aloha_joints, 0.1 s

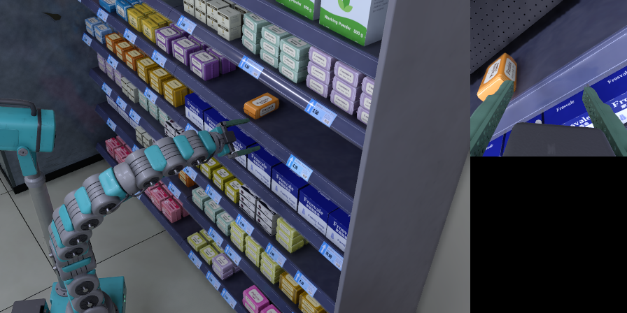R joints -22 0 10 16 8 16 14, 615 160 1095, 79 55 -27, 27 -71 -65, 80. Torso joints 204. Camera 422 -1173 2080, 8 78 -62, 99 -11 -1
[-0.380, -0.007, 0.174, 0.279, 0.145, 0.271, 0.249, 1.00, 0.204]

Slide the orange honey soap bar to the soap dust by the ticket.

[-0.424, -0.021, 0.174, 0.299, 0.095, 0.241, 0.148, 1.00, 0.203]
